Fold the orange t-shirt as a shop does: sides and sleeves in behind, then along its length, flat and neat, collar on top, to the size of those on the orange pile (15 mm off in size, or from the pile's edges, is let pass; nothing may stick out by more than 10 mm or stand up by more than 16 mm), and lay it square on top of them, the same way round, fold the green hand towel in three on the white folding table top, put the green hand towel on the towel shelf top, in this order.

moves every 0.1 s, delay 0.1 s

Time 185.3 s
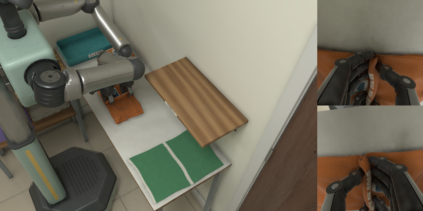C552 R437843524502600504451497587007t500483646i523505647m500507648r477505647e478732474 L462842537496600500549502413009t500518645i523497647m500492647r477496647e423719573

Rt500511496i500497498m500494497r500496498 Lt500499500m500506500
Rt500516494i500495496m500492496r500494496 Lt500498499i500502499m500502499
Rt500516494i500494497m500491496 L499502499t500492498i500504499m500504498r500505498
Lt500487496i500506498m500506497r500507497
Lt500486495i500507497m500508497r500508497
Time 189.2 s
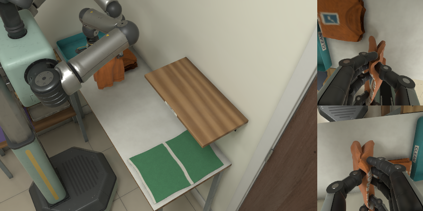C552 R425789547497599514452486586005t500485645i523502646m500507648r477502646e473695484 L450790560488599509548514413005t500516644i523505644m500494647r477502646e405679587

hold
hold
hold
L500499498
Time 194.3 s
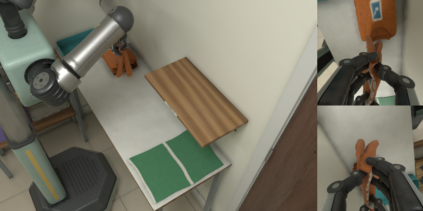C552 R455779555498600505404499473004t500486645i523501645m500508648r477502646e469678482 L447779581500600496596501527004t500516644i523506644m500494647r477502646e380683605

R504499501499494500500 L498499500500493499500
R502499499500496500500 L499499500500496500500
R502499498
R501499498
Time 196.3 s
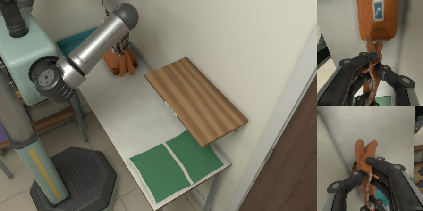C552 R458779556498600504406500465004t500486645i523501645m500508648r477502646e474676484 L447779582502600495594500535004t500515644i523506644m500494647r477502646e378684605

R507499485500503500500 L511499487500503500500 B503501517
R509499484500503500500 L511499485500504500500 B503500518
R509499483500504500500 L512499485501504500500 B503501519
R509499482500504500500 L513499484501504500500 B503501520
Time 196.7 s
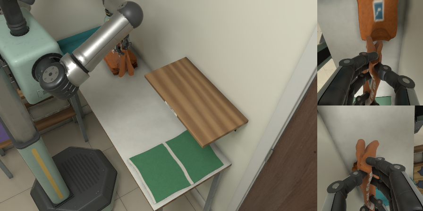C552 R458779556498600504407500464004t500486645i523501645m500508648r477502646e478676486 L447779582502600495594500535004t500515644i523506644m500494647r477502646e378682604

R510499482500504500500 L514499484500504499500 B503501521
R510499483500504500500 L514499484500504499500 B504501521
R510499481500505500500 L514499483500504500500 B504501522
R511499481500505500500e510497485 L515499483500504500500 B504501522
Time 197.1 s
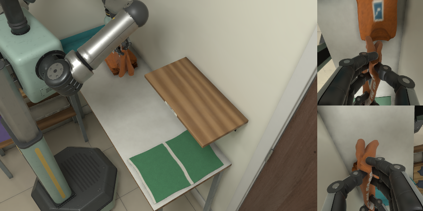C552 R458779556498600504406500465004t500486645i523501645m500508648r477502646e483675488 L447779582502600496594500535004t500515644i523506644m500494647r477502646e378682602

R511499481500504500500 L515499482500505500500 B504501523
R511499480500504500500 L515498481500505500500 B504501524
R510500479500505500500 L515499482500505500500 B504501524
R510499479500505500500 L515499482500505500500 B504502524
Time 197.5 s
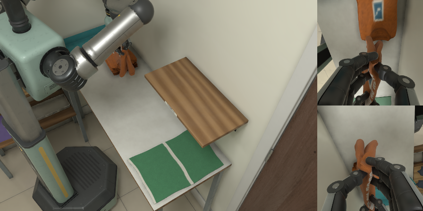C552 R458779556498600504407500465004t500486645i523501645m500508648r477502646e488674490 L448779581502600496594500535004t500515644i523506644m500494647r477502646e378682600

R511499479500505500500 L516499481500505499500 B504502525
R511500480500505500500 L516499481500505499500 B504501525
R511499481500505500500 L515499482500504500500 B504501524
R512499479500505500500 L516499481500504500500 B504501524
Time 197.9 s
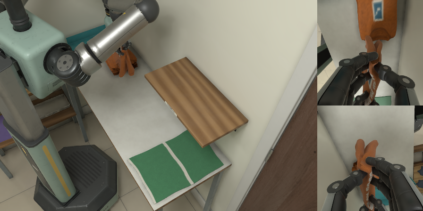C552 R458779556498600505406500465004t500486645i523501645m500508648r477502646e493675493 L448779581502600495594500535004t500515644i523506644m500494647r477502646e377683599

R511499479500505500500 L516499482500505500500 B504501524
R511499480500505500500e508498483 L515499482500505500500 B504501525
R511499481500505499500 L515499482500505499500e518499488 B504501524
R510499481499505499500 L514499482500505499500 B504501523
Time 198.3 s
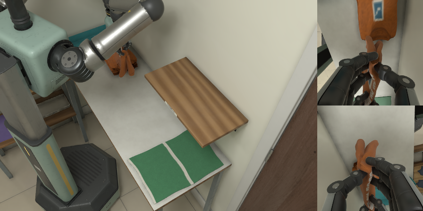C552 R458779555498600505406500465004t500486645i523501645m500508648r477502646e497674496 L448779581501600495594500535004t500515644i523506644m500494647r477502646e377683596

R510499481500504500500 L514499483500505500500 B504502523
R509500481500504500500 L514499483500504500500 B504502523
R509500481500504500500 L514499483500504499500 B504501523
R509499483500504500500 L513499484500504499500 B504501521
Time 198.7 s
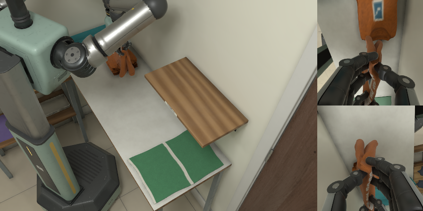C552 R458779555498600505406500465004t500486645i523501645m500508648r477502646e500674499 L448779581501600496594500535004t500515644i523506644m500494647r477502646e376682593

R509499483500505500500 L513499484500504500500 B504501521
R508499483499504500500 L512499485500504500500 B503501520
R508499484499504500500 L511499486500504500500 B503501519
R507499485500504500500 L510499487500504500500 B503501518
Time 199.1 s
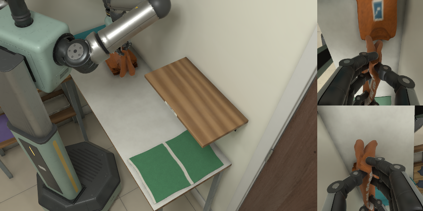C552 R458779555498600504406500465004t500486645i523501645m500508648r477502646e504675501 L448779581501600495594500535004t500515644i523506644m500494647r477502646e376683591

R506499487500503500500 L509499487500503499500 B503501517
R506500488500503499500 L509499488500503499500 B503500516
R506499487500503499500 L509499489500503500500 B503500516
R506499488500503500500 L508499490500503500500 B502501514
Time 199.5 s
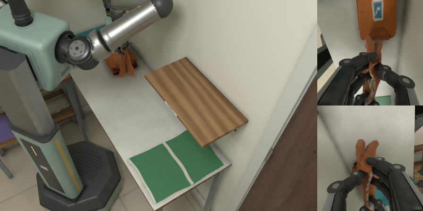C552 R458779555498600504406500465004t500486645i523501645m500508648r477502646e506676503 L448779581502600495594500535004t500515644i523506644m500494647r477502646e375683589

R505499489e504501490 L507499491 B502501513
R503499490500502500500e503499491 L505499491500502499500 B502501511
R503499492500502500500 L504499492500502500500 B502500510
R503500493500502500500 L504499493500502500500 B501500509
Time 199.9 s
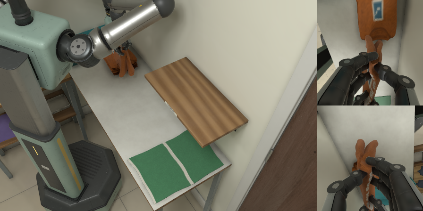C552 R458779555498600505406500465004t500486645i523501645m500508648r477502646e508676505 L448779581502600495594500535004t500515644i523506644m500494647r477502646e375683588

R503499494 L505499494 B501500508
R502499494500501500500 L503499495500501500500 B501501506
R500499495 L501499496500501500500 B501500505
R499499497500501499500 L500499498
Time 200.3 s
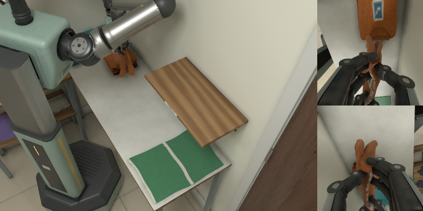C552 R458779555498600505406499465004t500486645i523501645m500508648r477502646e509677505 L448779581501600495594500535004t500515644i523506644m500494647r477502646e375684586

L500499498 B501500502
hold
R499499499
hold
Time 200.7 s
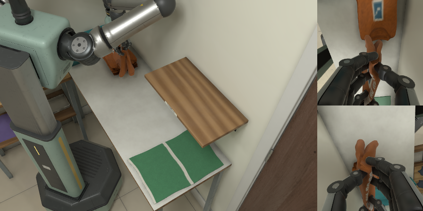C552 R458779556498600504406500465004t500486645i523501645m500508648r477502645e509677506 L448779581502600495593500535004t500515644i523506644m500494647r477502646e375684586

hold
hold
hold
hold
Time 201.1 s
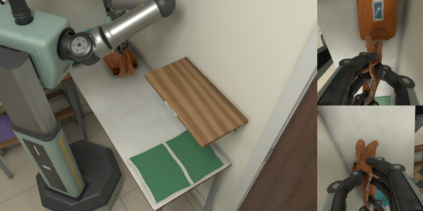C552 R458779556498600505406500465004t500486645i523501645m500508648r477502645e509677506 L448779581502600495593500535004t500515644i523506644m500494647r477502646e375684586

hold
hold
hold
hold
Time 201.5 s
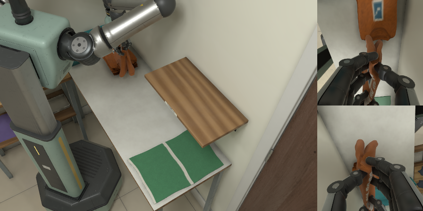C552 R458779556498600504406500465004t500486645i523501645m500508648r477502645e509677506 L448779581502600495593500535004t500515644i523506644m500494647r477502646e375684586

hold
hold
hold
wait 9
R500499500500497500500 L498499499500497500500
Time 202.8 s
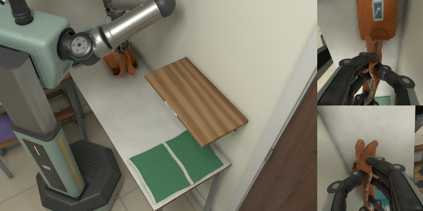C552 R458779556498600504406500465004t500486645i523501645m500508648r477502645e509677506 L448779581502600495593500535004t500515644i523506644m500494647r477502646e375684586

R502499501500494499500 L497499498500494499500
R503499502500493499500 L496499498500493499500
R503498502501492499500 L496499498500492499500
R504498502501492499500 L497499498500491499500
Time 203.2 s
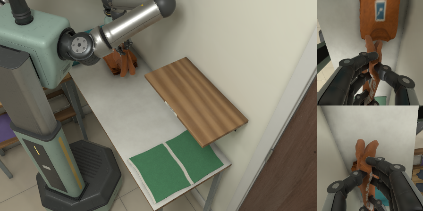C552 R460779556499600504410501457004t500486645i523501645m500508648r477502645e509677506 L447779581503600496590499543004t500515644i523506644m500494647r477502646e374684587

R505498502500491499500 L496499497500491499500
R505499502500490499500 L496499497501490499500
R504499503501490499500 L496498497501490499500
R505499503501489498500 L496499497500489499500
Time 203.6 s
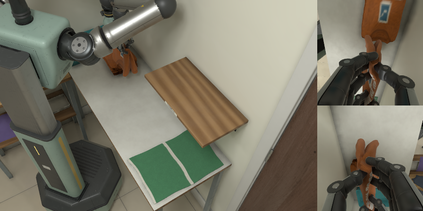C552 R462779558499600505417502445004t500487645i523501645m500508648r477502645e509678505 L447779580505600497583498556004t500515644i523506644m500494647r477502646e372685589

R505498503500489498500 L497499497500489499500
R505498503500488499500 L497499497500488499500
R505499503501488499500e499498499 L497499497500488499500
R506499504501487498500 L497499497500487498500
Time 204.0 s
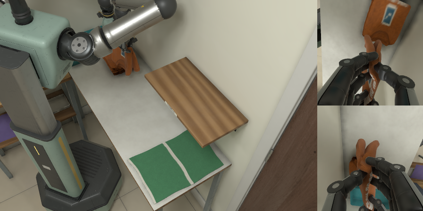C552 R465779559500600505426503433004t500487645i523501645m500508648r477502645e510678504 L446779579507600498574497567004t500515644i523506644m500494647r477502646e370686591

R506498504500487498500 L497499496500487498500
R506499504500487498500 L497499496500487498500
R505499504500487497500 L497499495500487498500
R505499504500487496500 L498499495500487497500e497497501
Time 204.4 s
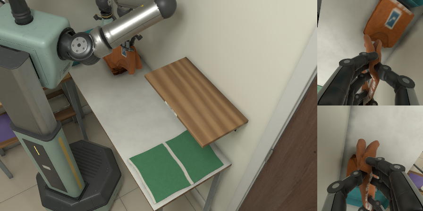C552 R468779561501600506443506418004t500487645i523500645m500508648r477502645e510677504 L445779578510599500557494582004t500515644i523506644m500494647r477502646e368688593

R506499505500486496500 L499499494500486497500e498492499
R505499506500486496500 L499499494500486497500e499495499
R505499506500486496500 L500500493500486497500e499502501
R505499506500487496500 L500500493500486497500
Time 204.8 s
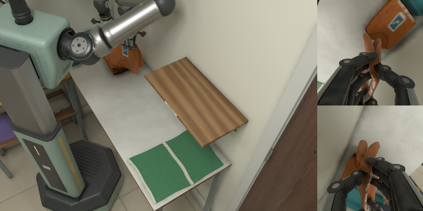C552 R471779564505600506459508409004t500487645i523500645m500508648r477502645e508676506 L445779576514599502541492591004t500515644i523506644m500494647r477502646e367686593

R504499507500486496500 L500499492500486497500
R504500507500486496500 L501499492500486497500
R504500506500486497500 L501500492500486497500
R503499506500486497500 L501500492500486497500
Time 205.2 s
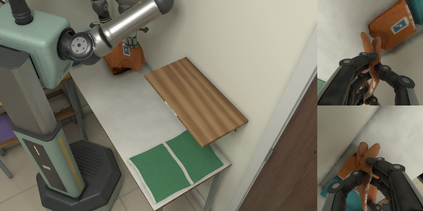C552 R474779567509599508482509402004t500487645i523500645m500508648r477501645e507675508 L446779572518598506518491598004t500515644i523506644m500494647r477502646e367688593

R503499506500487496500e496496506 L502500492500486497500
R502500506500487496500e495495507 L502499492500487496500e504497497
R502500506500487496500e496498506 L501500493500487496500e504491495
R501500506499487496500e499505506 L502500494499487497500e506496496
